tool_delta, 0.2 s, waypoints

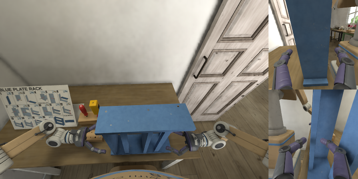R 161 564 162, -100 -1 -4, -4 -3 100, 39, tips 0 -27 146, 0 28 146. L -146 562 190, 100 1 4, 4 3 -100, 125, tips 0 71 146, 0 -70 147. Base. Camera 743, 0 75 66, 100 0 0

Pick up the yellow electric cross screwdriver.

R501500479500500500499i500500500 L500499478500500500501t500502499i500500500 B500500501
